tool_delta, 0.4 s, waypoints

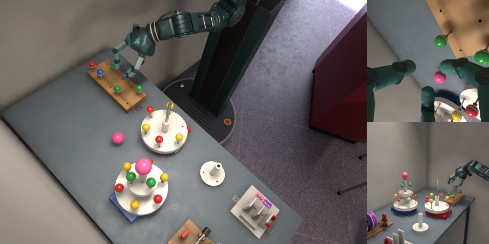R -85 745 581, -46 79 -41, 88 33 -34, 37, tips 0 -27 152, 23 13 153, -23 13 152. Camera 913, 14 87 47, 99 -15 0

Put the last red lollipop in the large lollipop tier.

R585386558505502511500t500500500i500500500m500501500
